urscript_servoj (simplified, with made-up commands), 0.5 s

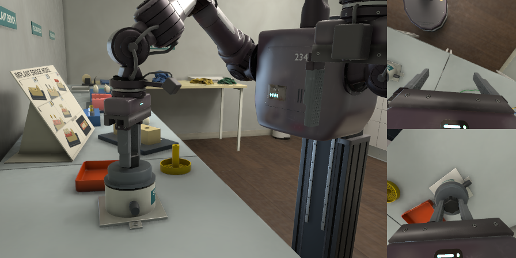R joints 128 -4 -138 71 -52 51 -145, 572 -17 109, 0 0 -100, 75 66 0, 34. L joints -14 142 22 100 -78 49 123, 450 352 230, 0 0 -100, 0 100 0, 110. Torso joints 626. Base. Camera 829 548 310, -57 -79 -23, -81 58 2
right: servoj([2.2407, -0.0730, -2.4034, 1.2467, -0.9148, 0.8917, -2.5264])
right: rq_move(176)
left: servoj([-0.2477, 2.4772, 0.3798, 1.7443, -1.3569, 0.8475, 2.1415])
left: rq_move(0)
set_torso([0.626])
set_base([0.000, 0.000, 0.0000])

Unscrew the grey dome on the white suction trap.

right: servoj([2.2383, -0.0741, -2.4042, 1.2431, -0.9178, 0.8934, -2.5229])
right: rq_move(144)
left: servoj([-0.2510, 2.4783, 0.3798, 1.7415, -1.3557, 0.8478, 2.1409])
set_base([0.000, 0.000, 0.0002])
